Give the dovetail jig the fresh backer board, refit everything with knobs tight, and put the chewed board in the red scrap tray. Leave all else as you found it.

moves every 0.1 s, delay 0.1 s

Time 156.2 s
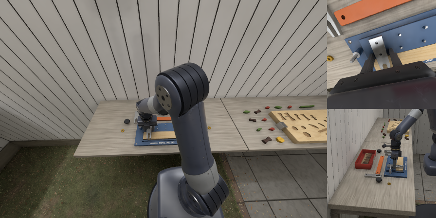C549 R478663345501600499600499503044e511542299

hold
R500493499
R499485500
R496474505
R492467512
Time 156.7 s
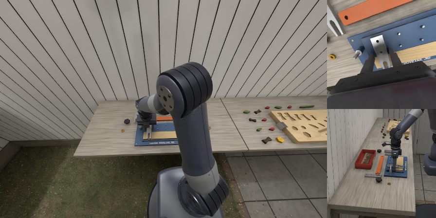C549 R478659346501600499600499503044e512541298

R483474523
R475487534
R470502540
R469511541
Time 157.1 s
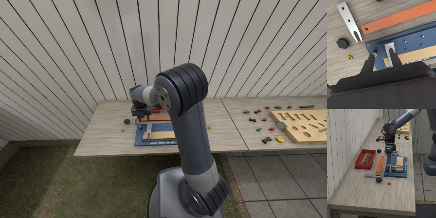C549 R469650357501600499600499503044e510542300

R469515540
R469516539501500501500
R474519534
R480522527
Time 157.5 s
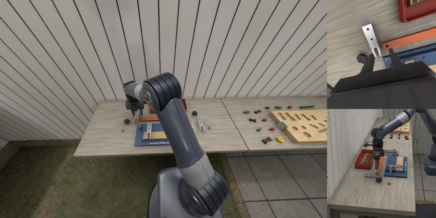C549 R456657375501600499600499503044e500555313

R489520516
R496515506
R500507500
R500501499
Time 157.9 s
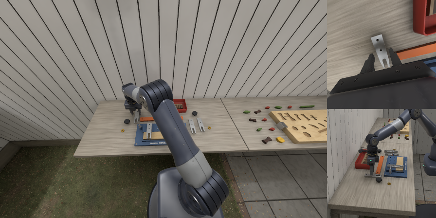C549 R451665381501600499600499503044e495566320

R501500499
hold
hold
hold
hold
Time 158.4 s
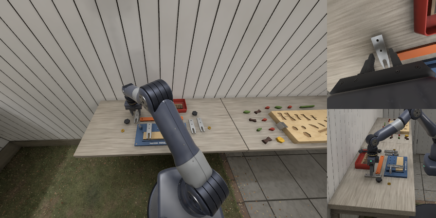C549 R451666381501600500600499503044e495566321

hold
R501504500
R501510500
R501514500
R501512499
R501507499
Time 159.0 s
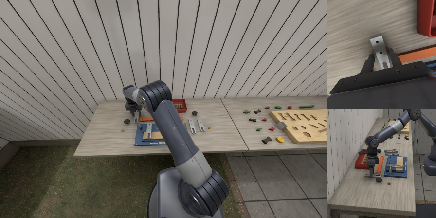C549 R451670381501600500600499503044e494568322

hold
hold
R501499499500500500460
R501499499500500500460
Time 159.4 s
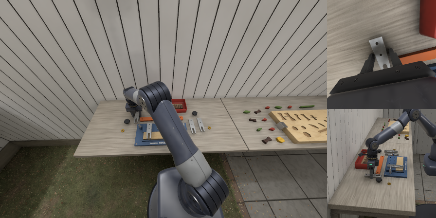C549 R452672381501600500600499503044e493568322

R501499499500500500460
hold
hold
hold
R501492499
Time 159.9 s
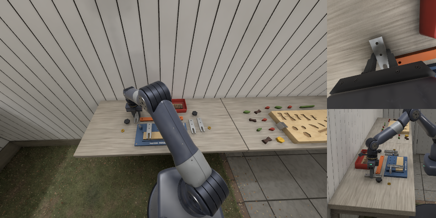C549 R452672381501600500600499503031e493568322

R501483499
R501468499
R502457498
R509454493
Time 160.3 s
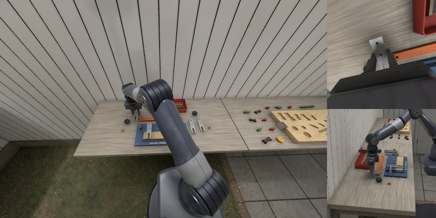C549 R452662381501600500600499503031e495565320

R518460485
R530477475
R539495467
R544505463
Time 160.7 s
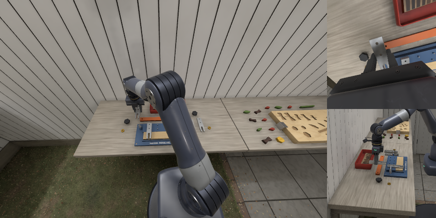C549 R461649373500600500600500503031e502553312

R545508463
R544509463
R543508464
R540508466
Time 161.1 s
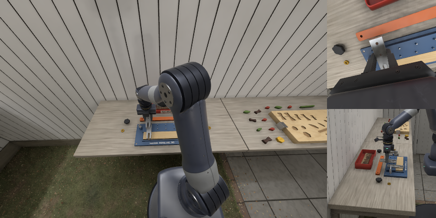C549 R479653357500600500600500503031e513542302

R536508470
R524509480
R512509491
R504506497
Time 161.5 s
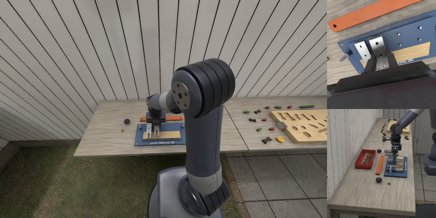C549 R492657346500600500600500503031e519537295

R502502499
hold
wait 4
R500504500
R500509500
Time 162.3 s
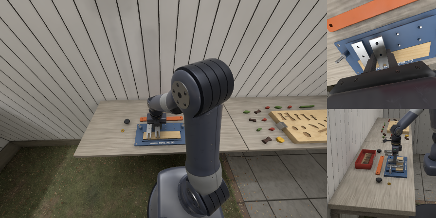C549 R492658346501600499600499503031e519537295

R501511499
R501509499
R501505500
R501502500
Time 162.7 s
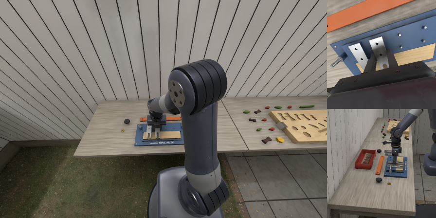C549 R492663346501600499600499503031e518539298

hold
hold
R501500499500500500513
hold
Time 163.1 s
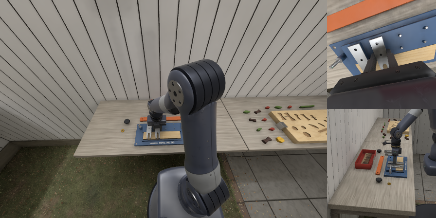C549 R492663346501600499600499503032e518539299

hold
hold
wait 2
R500493500
R501484500
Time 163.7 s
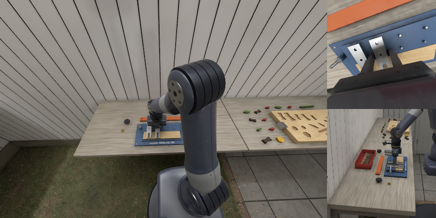C549 R492663346501600499600499502044e518539299

R505471500
R512461502
R525460505
R537466508
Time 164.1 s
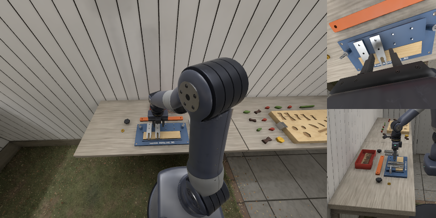C549 R496650347500600500600500503044e522535292

R547481509
R553494511
R556503511
R555507512
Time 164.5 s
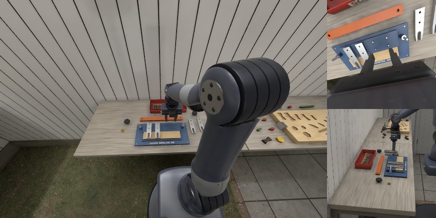C549 R516643351500600499600500503044e531532286

R555509511
R555511512
R552516511
R546524510
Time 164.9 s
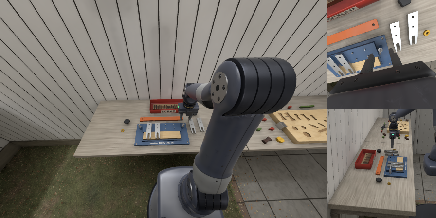C549 R540647356500600499600500502044e537533290

R534533508
R523539505
R511532502
R504521500
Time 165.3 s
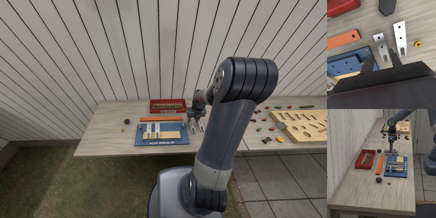C549 R553661358500600499600500503044e543538302

R501509499
R500503499
hold
hold
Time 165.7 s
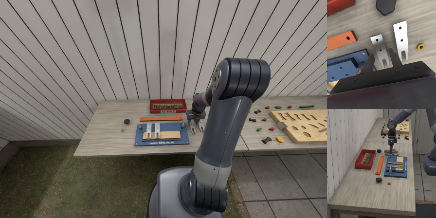C549 R553665358500600499600500503044e544541306

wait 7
R499505500
R499512501
R500514501
R501513500
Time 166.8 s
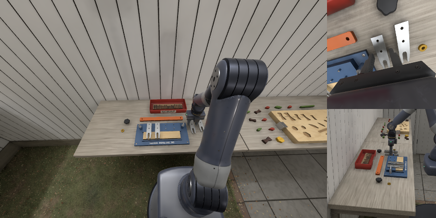C549 R553668359500600499600500503044e544542308

R500508499
R500503499
hold
R501499500500500499460
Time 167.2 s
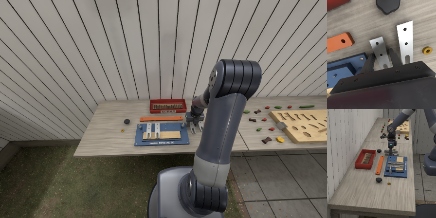C549 R553672359500600499600500503044e545543311

R500499499500500499460
R500500499500500500460
hold
hold
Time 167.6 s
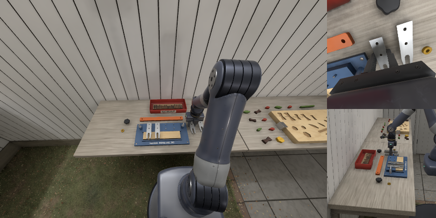C549 R553671359501600499600499503032e545543311

hold
R500494500
R500485500
R500472499
R499461498
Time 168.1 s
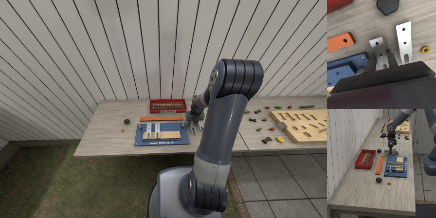C549 R553669359501600499600499502031e544542309

R491457496
R481461492
R467475487
R456490482
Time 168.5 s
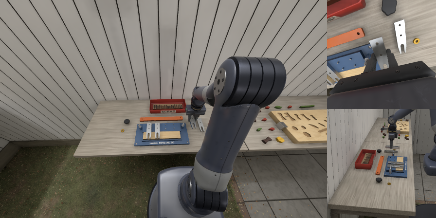C549 R549652357501600499600499502031e541535296

R450498480
R451502480
R460511484
R469520488
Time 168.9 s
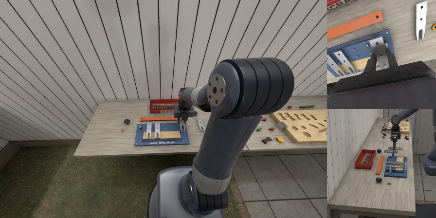C549 R529650350502600499600498503031e535533289

R483521493
R494515497
R499508499
R500503500
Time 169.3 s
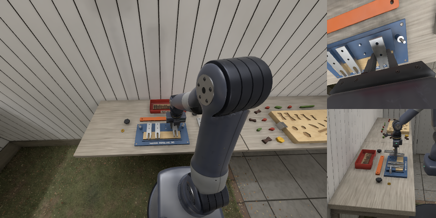C549 R520657346501600499600499502031e531535293

hold
hold
R501499500
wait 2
R501504500
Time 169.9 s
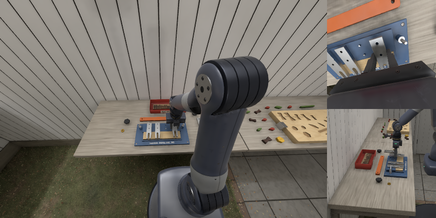C549 R520658347501600499600499502031e531535293

R501509500
R501511500
R501510500
R501506499
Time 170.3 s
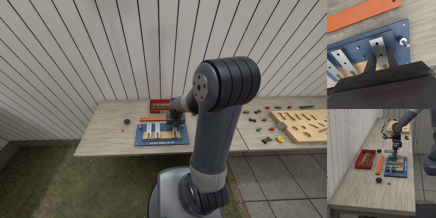C549 R520662347501600499600499502031e530536296

R500502499
hold
hold
R501500500500500501513
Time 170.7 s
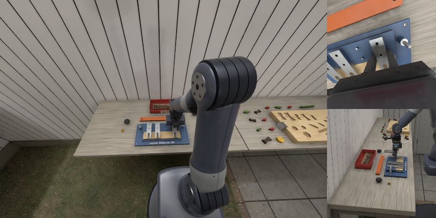C549 R520663347501600499600499503031e530537298

hold
hold
R500500499
hold
hold
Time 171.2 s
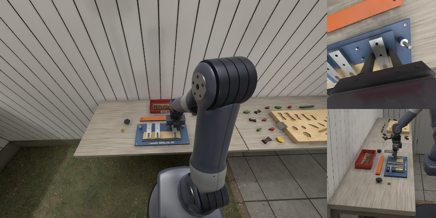C549 R520663347500600499600500503044e530537298

R501494499
R502486500
R505474501
R511466503
R524467507
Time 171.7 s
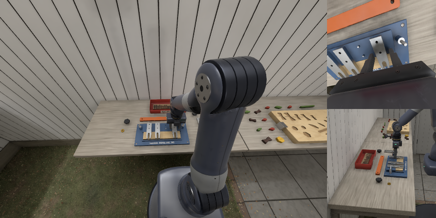C549 R521657347500600499600500503044e531535293

R536476511
R544491514
R547505515
R548513515500500499500
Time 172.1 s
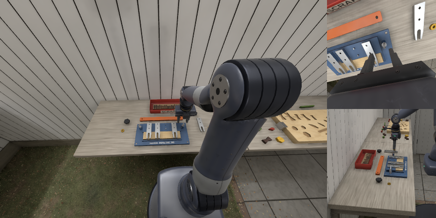C549 R535647351500600499600500503044e537533288

R549516515
R549517515
R546518514
R540522512
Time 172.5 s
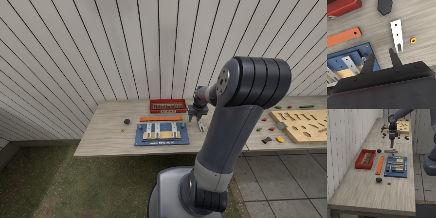C549 R555654358500600499600500503044e544537298

R531524509
R517521505
R507515502
R501507500
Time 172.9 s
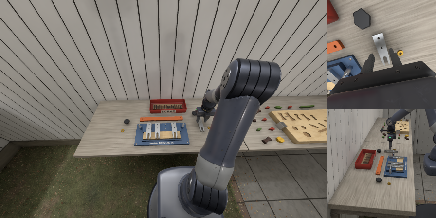C549 R569663361500600499600500503044e551542307

R500502500
hold
R500500499
hold
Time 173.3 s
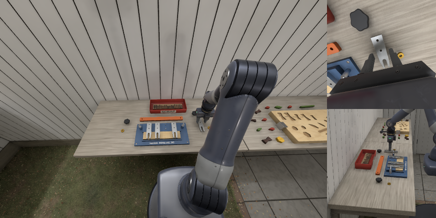C549 R569665362500600499600500503044e552543308

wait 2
R500505500
R500512500
R500515499
R500513499501500500500
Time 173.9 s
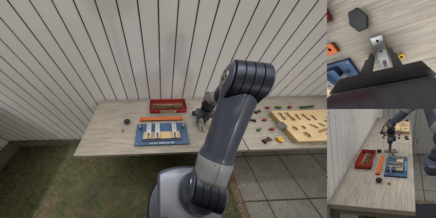C549 R569668362500600499600500503044e552544310

R500507499
hold
hold
R500499500500500500460
